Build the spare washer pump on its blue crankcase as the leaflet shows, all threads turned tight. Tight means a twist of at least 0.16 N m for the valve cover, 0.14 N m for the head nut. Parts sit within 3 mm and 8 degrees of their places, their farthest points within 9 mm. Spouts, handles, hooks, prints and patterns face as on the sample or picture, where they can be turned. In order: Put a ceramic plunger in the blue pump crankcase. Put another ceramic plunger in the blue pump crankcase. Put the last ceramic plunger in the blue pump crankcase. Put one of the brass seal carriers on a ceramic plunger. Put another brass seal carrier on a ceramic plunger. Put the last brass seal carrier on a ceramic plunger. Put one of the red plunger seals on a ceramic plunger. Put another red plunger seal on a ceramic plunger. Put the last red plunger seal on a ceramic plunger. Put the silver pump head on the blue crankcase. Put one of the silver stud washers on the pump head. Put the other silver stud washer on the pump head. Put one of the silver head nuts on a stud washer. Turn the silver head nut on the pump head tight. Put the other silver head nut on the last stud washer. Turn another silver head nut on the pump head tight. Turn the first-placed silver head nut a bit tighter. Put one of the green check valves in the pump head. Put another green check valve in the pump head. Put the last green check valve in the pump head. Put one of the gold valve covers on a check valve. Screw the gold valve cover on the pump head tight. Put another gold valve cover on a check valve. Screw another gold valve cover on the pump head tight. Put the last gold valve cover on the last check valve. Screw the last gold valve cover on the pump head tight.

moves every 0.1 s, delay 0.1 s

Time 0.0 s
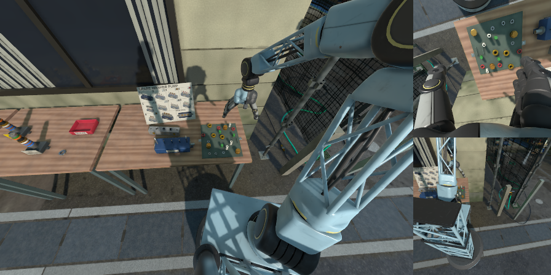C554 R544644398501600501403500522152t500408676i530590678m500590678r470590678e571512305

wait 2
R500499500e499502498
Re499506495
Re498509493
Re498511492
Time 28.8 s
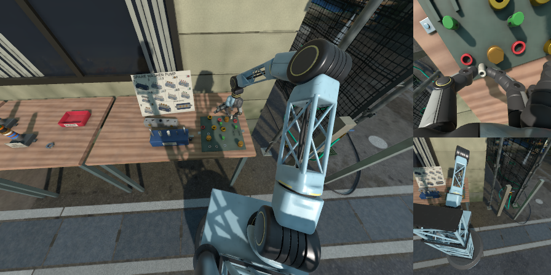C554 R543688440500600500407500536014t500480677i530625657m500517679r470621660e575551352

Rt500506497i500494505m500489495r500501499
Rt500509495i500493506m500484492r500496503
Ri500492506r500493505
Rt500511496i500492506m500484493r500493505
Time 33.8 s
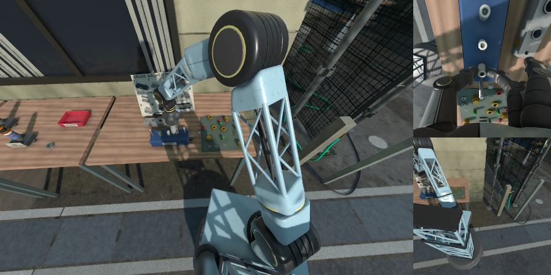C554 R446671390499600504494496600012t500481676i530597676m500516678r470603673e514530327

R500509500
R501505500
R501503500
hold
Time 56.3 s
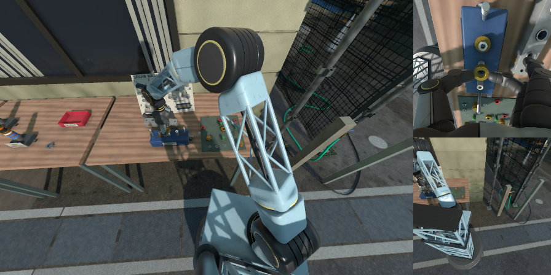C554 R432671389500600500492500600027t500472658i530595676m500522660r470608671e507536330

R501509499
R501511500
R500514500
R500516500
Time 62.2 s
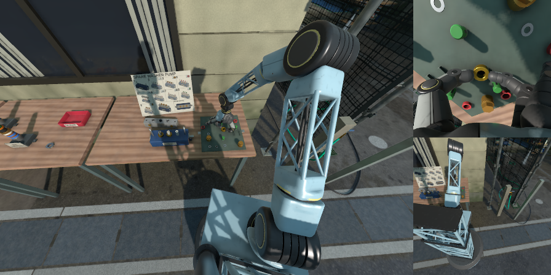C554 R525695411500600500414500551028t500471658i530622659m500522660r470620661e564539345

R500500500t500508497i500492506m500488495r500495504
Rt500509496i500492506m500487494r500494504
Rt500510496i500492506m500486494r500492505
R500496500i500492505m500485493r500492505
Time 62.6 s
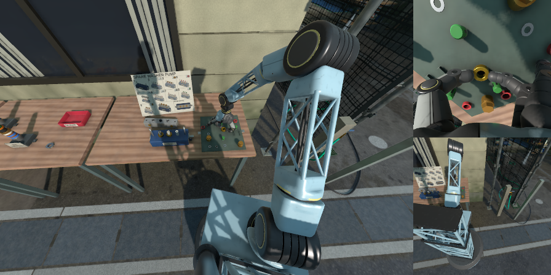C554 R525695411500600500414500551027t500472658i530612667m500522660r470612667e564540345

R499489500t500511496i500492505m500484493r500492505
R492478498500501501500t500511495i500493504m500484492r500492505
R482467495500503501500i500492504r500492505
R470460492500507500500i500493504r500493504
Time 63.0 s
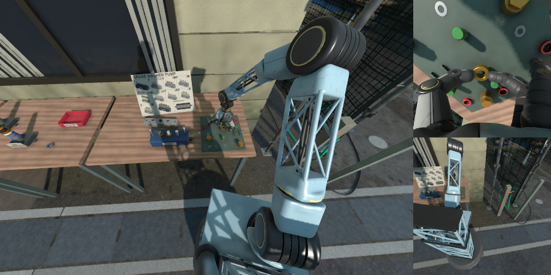C554 R522687410500600500415499553027t500472659i530603672m500522660r470603673e563535340

R460459490499513499500i500494503r500495503
R454463489499518500500i500494502
R451467488499521500500
R449470486500522500500
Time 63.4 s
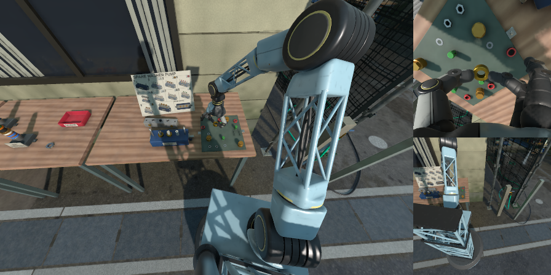C554 R502670405500600500432500573027t500472659i530594676m500522660r470598675e552527333

R446472486500522500500e470490486
R446476486500521500500
R446479486499521500500
R444482485499521500500
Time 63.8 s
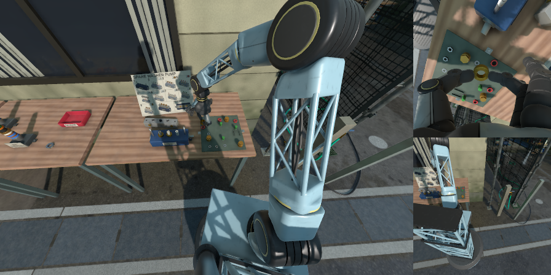C554 R480661399500600500457500590027t500472659i530594676m500522660r470598676e540524327

R442485485500521500500
R443491485500521500500
R442498485500521500500
R447509487500518500500
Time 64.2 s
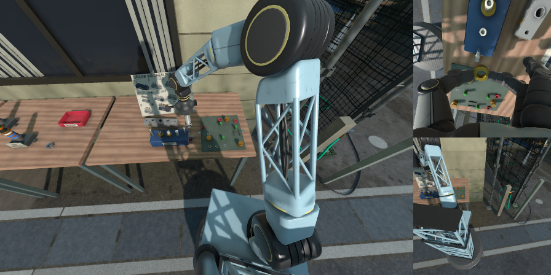C554 R457658393500600500486500599027t500472659i530594676m500522660r470598676e526525325

R456522488500512500500
R471528492500506501500
R486525496
R496515499
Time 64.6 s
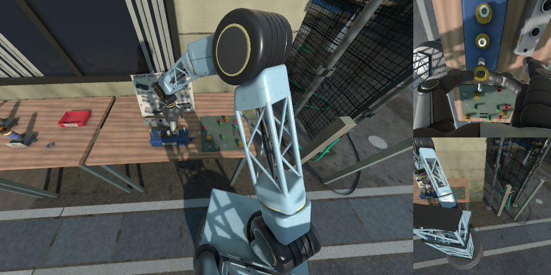C554 R446667390500600499494501600027t500472659i530594676m500522660r470598676e516530328

hold
hold
R501499500
hold
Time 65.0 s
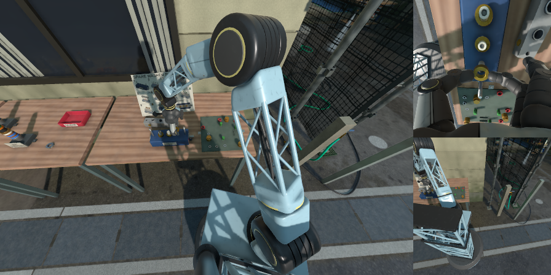C554 R446669390499600500494500600027t500472659i530594676m500522660r470598676e515531328

hold
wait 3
R500502499
R500505499
R500507500500500499500
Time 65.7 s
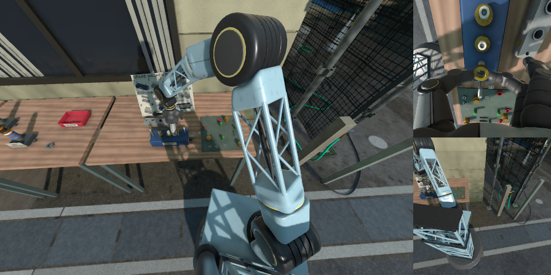C554 R446669390499600500494500600027t500472659i530594676m500522660r470598676e515531329

R500507500
R500509500
R500511500
R500515500
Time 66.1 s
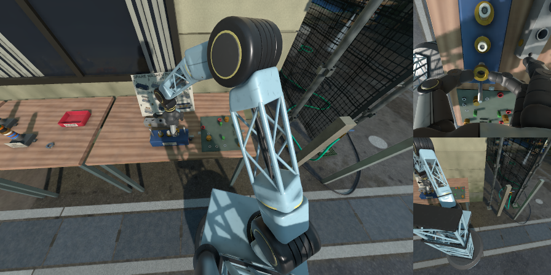C554 R446673390500600500494500600027t500472659i530594676m500522660r470598676e514533330

R500516499
R501514499
R501510500
R500506500
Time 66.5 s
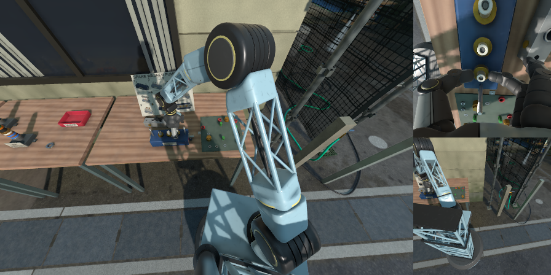C554 R446679390500600500494500600027t500472659i530594676m500522660r470598676e512536332

R500504500
hold
hold
hold
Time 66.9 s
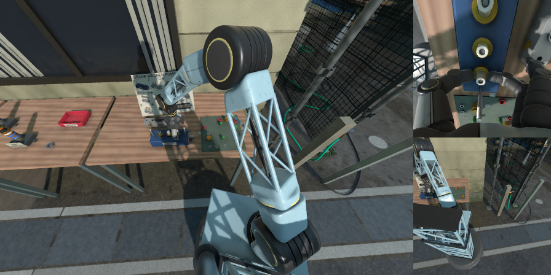C554 R446680390500600500494500600027t500472659i530594676m500522660r470598676e512536333

Rt500506498m500492497
R500499500t500500501m500499500
R500498500t500499500m500501500
R500497500m500500499
R501491500m500501500e506496499
R501483500t500498499i500512494m500504500r500511494
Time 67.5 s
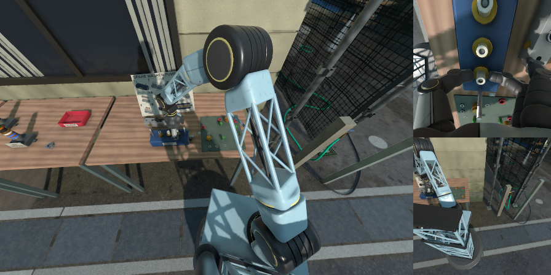C554 R446679390500600500494500600028t500471659i530594676m500522660r470598676e513535332

R504469502t500500499i500516491r500519488
R508459505i500521488r500518488
R522460513i500515491r500515489
R535472521t500501500i500510493r500510492
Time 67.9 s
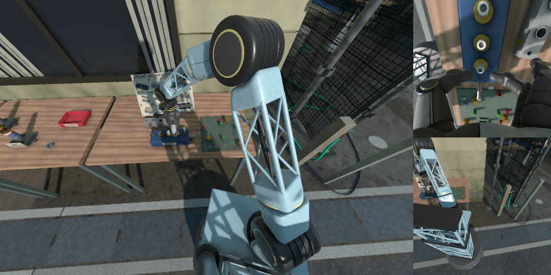C554 R448667392500600500494500600032t500471658i530613666m500526660r470616665e518529328

R545490528i500508493
R548505530i500507495r500503497
R549518529r500502498
R547526528
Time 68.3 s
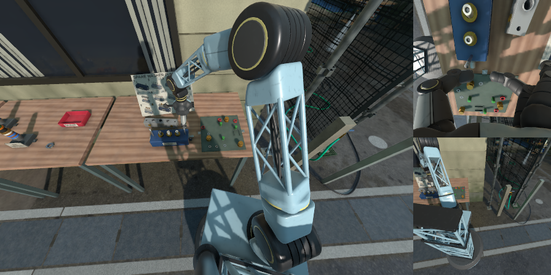C554 R466664403500600500494500600032t500471658i530623658m500526660r470623659e528529331

R543533526r500504496
R539539524
R532543520
R525542515
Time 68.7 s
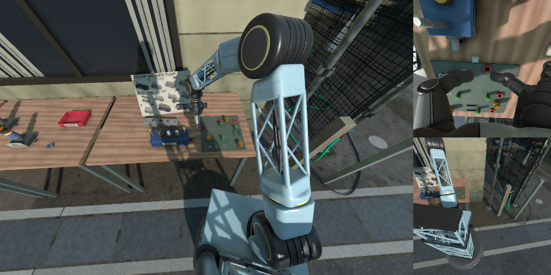C554 R483678413500600499493501600032t500472658i530624657m500526660r470622659e533537341

R515534509
R506523503
R501511500
hold
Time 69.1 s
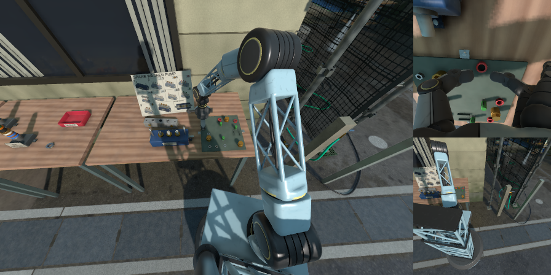C554 R488690416500600499494501600032t500472658i530624657m500526660r470622659e533542346

hold
hold
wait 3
R500504500
R500509501
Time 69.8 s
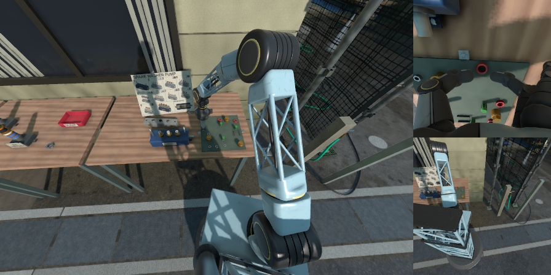C554 R488691416500600500494500600032t500472658i530624657m500526660r470622659e533542346

R500512501
R500510500t500502500m500498500r500503498
R500507499t500505500m500495500
R500504500m500495500
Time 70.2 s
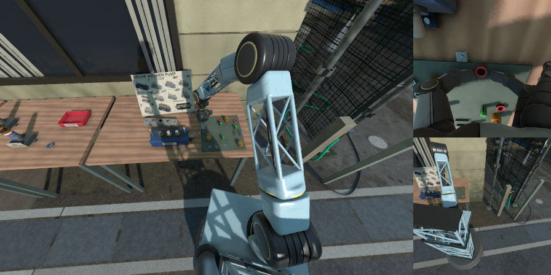C554 R488695416500600499494501600030t500472658i530624657m500525660r470623658e532545348

R500502500t500504500m500495500
Rt500503500m500495500
Rt500503500m500495500
Rt500499499m500499499
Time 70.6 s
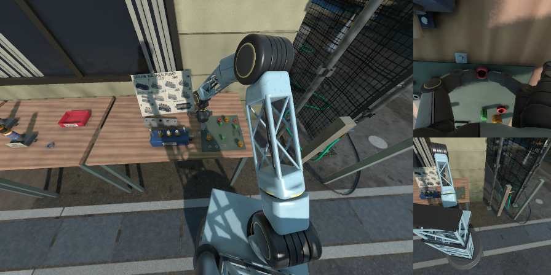C554 R488696416500600500494500600020t500476659i530624657m500520661r470624657e532545348

Rt500502497i500497502m500493496r500497503
Rt500507496i500493506m500487493r500493506
R500500500t500510495i500492506m500484491r500493506
Ri500492506r500492506
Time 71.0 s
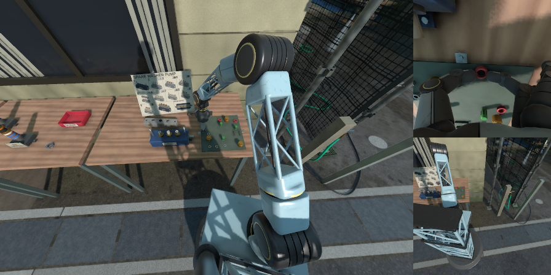C554 R488696416500600500494500600020t500476658i530620661m500519660r470620661e532545348

Rt500512494i500492506m500483491r500492506
R500496500i500492505r500492506
R499489500i500492505r500492505e506494496
R495477497i500492505r500492505
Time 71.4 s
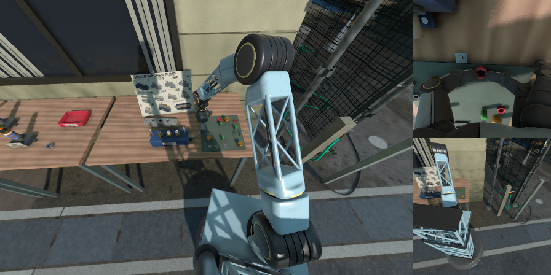C554 R488695416500600500494500600019t500476658i530610668m500519660r470612667e533544347

R490465493i500492504r500492505
R481455488i500492504r500492505
R473453483i500493504r500493504
R467455479500500500500
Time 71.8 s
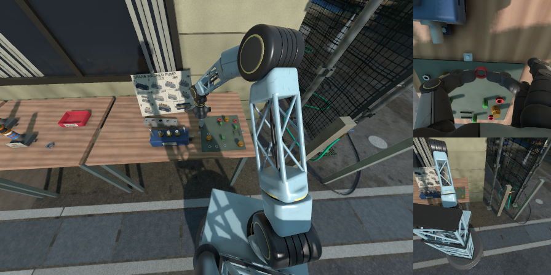C554 R483680413500600500494500600019t500476658i530600673m500519660r470602673e532535339

R463459476i500495503
R459463475
R457468474r500498501
R454477472
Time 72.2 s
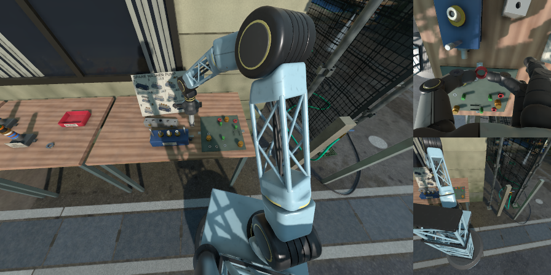C554 R467664403500600500494500600019t500476658i530595676m500518660r470599675e526528329

R454487470
R459503474
R468520481
R481529488
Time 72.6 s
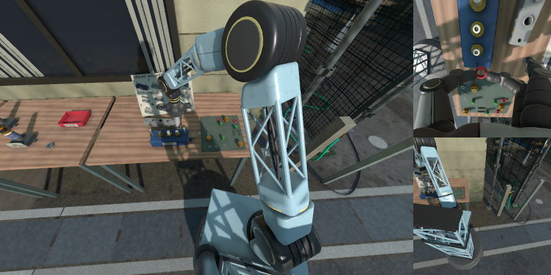C554 R450661393500600500494500600019t500476658i530595676m500518660r470597676e518528326

R492527494
R498516498
hold
hold
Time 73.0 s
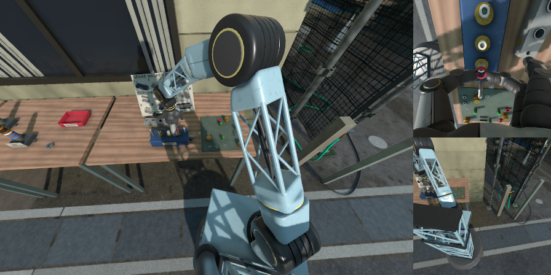C554 R446670390500600500494500600019t500476658i530595676m500518660r470597676e514531329

hold
hold
hold
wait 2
R500501500499499498500
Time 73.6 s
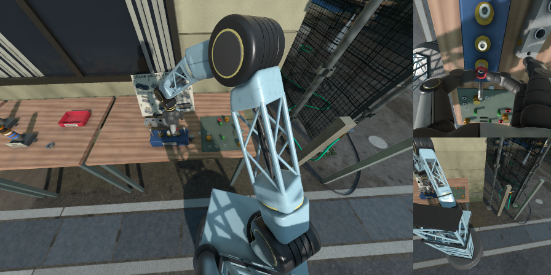C554 R446670390500600500494500600019t500476658i530595676m500518660r470597676e515531329

R500502501498499497500
R500503501498500497500
R500503501t500512493m500483492r500499500
R500504499
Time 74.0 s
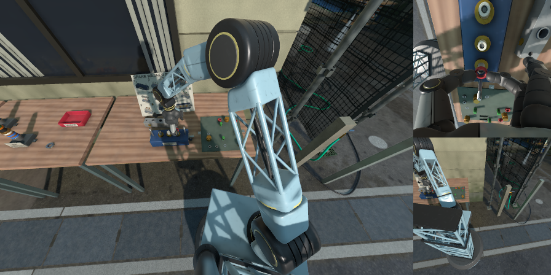C554 R446671390503600498493502600019t500476658i530595676m500518660r470597676e513533330

R500504500
R501505500r500498500
R501505500
R501506499
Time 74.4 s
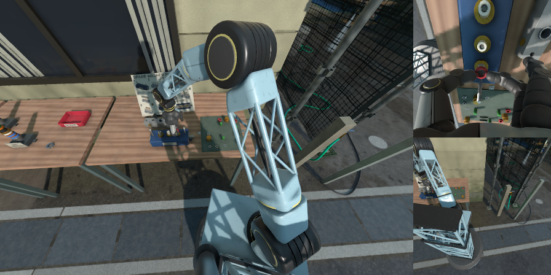C554 R446673391503600498493502600019t500476658i530595676m500519661r470594676e512534331

R501509499
R501511500
R501513500
R500515500
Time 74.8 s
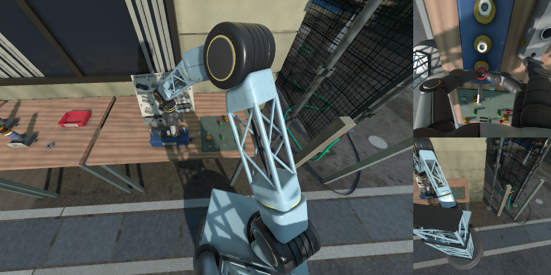C554 R446674391503600498493502600019t500476657i530595676m500519660r470594676e512535332

R500515500
R500515500
R500514500
R501513500
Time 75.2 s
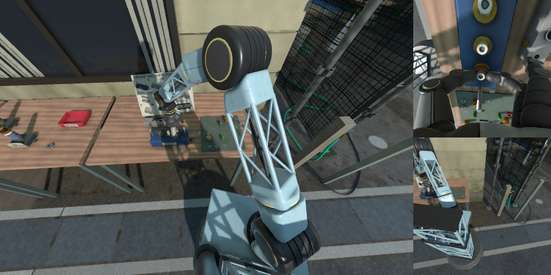C554 R446678391503600498493502600020t500476657i530595676m500519660r470594676e511536333

R501511500
hold
Rt500512495m500482491
hold
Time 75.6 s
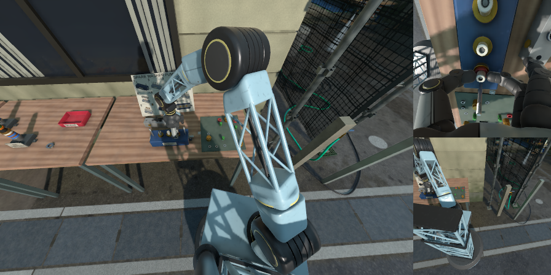C554 R446679391503600498493502600020t500476657i530595676m500519659r470594676e511537333

hold
R500505500
R500503500t500509497m500486494
R500501500t500503499m500495498e503502503
R500500500t500499500m500500501
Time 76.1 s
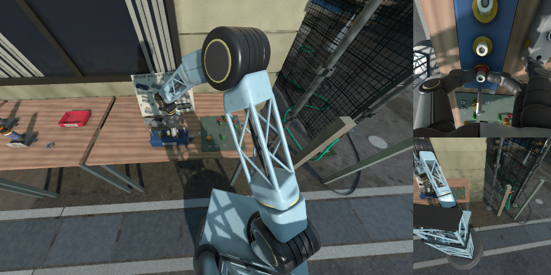C554 R446678390503600498493502600020t500476657i530595676m500519659r470594676e511536333

Rm500501500
R500498500t500499500
R501493500t500498500m500502500
R503485501t500496500i500504498m500505500r500504498
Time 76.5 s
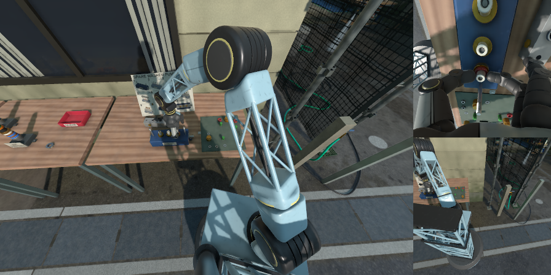C554 R446677390503600498493502600022t500475657i530595676m500520660r470594676e512536333

R509473503i500516492m500506500r500515493
R516464507t500498500i500517491r500522488
R529462512500498500500i500516490r500519488
R540468516500495500500t500500501i500512491r500515489
